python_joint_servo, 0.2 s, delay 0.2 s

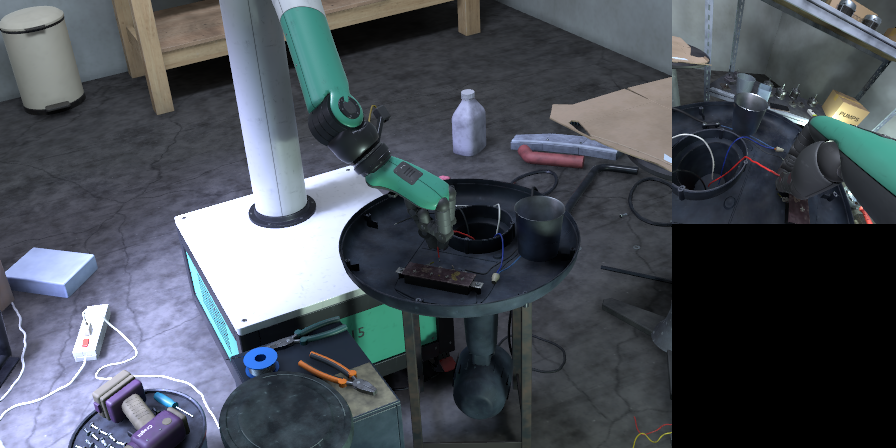R joints 6 1 47 61 -33 -81, 468 89 507, -3 17 -98, 87 48 6, 0, tips 21 51 154, 25 67 155, 9 55 82. Camera 1606 -486 1303, -81 29 -51, 39 91 -11
arm.servo_j([0.103, 0.022, 0.824, 1.072, -0.576, -1.410])
arm.gripper.move(0.000)
arm.move_thumb(0.021, 0.051, 0.154)
arm.move_index(0.025, 0.067, 0.155)
arm.move_middle(0.009, 0.055, 0.082)

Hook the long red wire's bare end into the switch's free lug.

arm.servo_j([0.114, 0.100, 0.750, 0.896, -0.633, -1.001])
arm.move_thumb(0.022, 0.059, 0.152)
arm.move_index(0.026, 0.061, 0.153)
